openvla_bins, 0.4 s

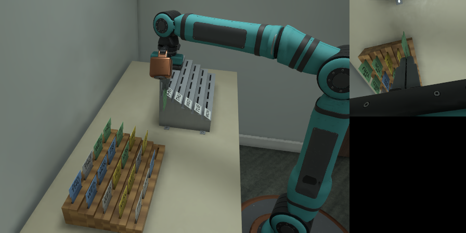R -34 -113 1104, -6 88 46, 99 13 -10, 0. Base. Camera 812, 4 -82 -58

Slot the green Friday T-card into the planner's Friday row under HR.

142 72 172 128 127 129 0 128 128 128
